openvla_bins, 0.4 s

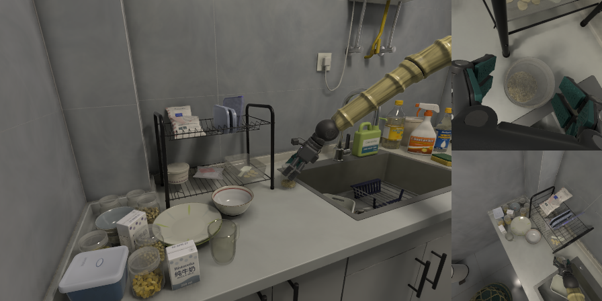R 276 89 976, -52 73 45, 35 -30 89, 97. Camera 469, -4 -95 -31

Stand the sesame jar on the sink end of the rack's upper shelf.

125 131 130 128 128 128 221
